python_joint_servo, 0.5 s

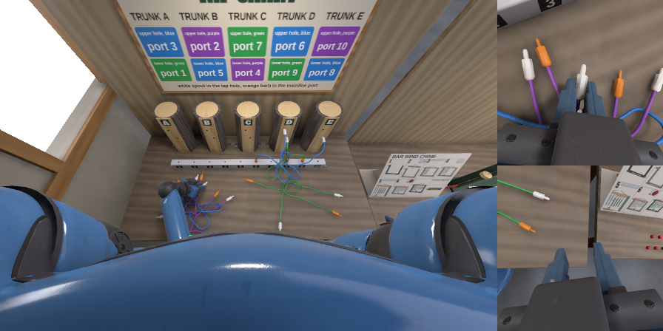R joints 86 -5 130 30 -106 -90, 212 -550 1096, 50 -22 -84, 20 -91 36, 36. L joints 24 -15 105 28 -77 -60, 409 248 908, 40 -33 -86, -56 -83 6, 15. Torso joints 831. Base. Head 0 62. Camera 94 0 1738, 47 0 -88, 0 -100 0
right.servo_j([1.501, -0.086, 2.270, 0.529, -1.852, -1.570])
right.gripper.move(0.036)
left.servo_j([0.415, -0.253, 1.830, 0.493, -1.343, -1.052])
left.gripper.move(0.015)
torso.move(0.831)
base.move(0.000, 0.000, 0.000)
head.move(0.000, 1.081)

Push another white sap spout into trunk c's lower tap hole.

right.servo_j([1.503, -0.085, 2.269, 0.530, -1.852, -1.572])
left.servo_j([0.599, -0.158, 2.013, 0.711, -1.732, -0.598])
left.gripper.move(0.000)
